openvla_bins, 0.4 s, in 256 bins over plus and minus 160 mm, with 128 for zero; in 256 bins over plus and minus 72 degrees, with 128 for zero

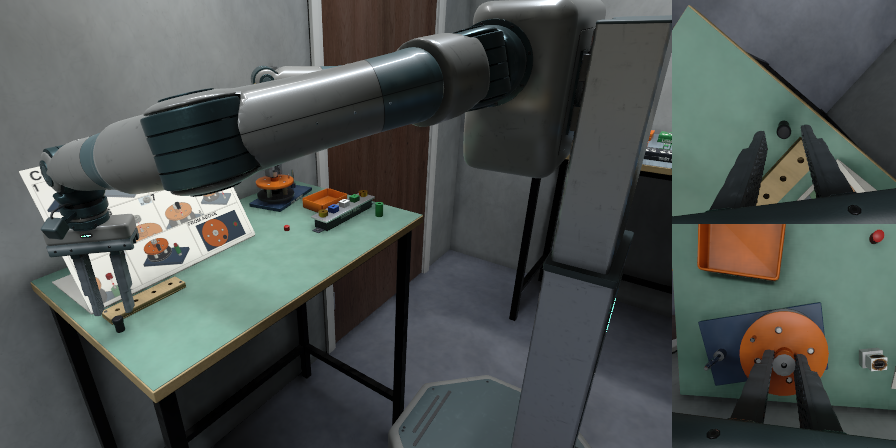R -184 -156 1319, 3 90 43, -69 33 -65, 25. L -398 146 798, 3 90 43, -99 9 -13, 41. Base. Camera 514, -3 -90 -43

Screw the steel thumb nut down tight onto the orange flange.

128 128 128 128 128 128 79 128 128 128 128 128 128 81 128 128 128
